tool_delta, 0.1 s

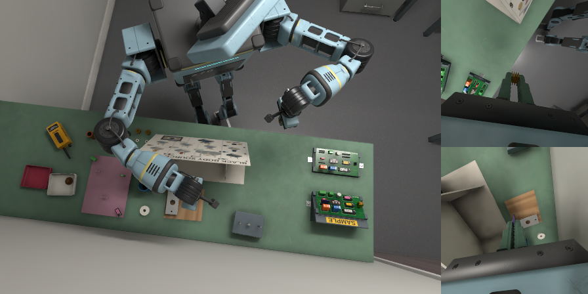R -97 1072 63, -1 100 -1, -22 -1 -98, 3. L 246 1067 356, 0 100 0, -20 0 98, 14. Base. Camera 1302, 0 97 23, 100 0 0

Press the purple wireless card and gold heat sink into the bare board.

R501500500500500500497 L499500500500500500486 B509534507
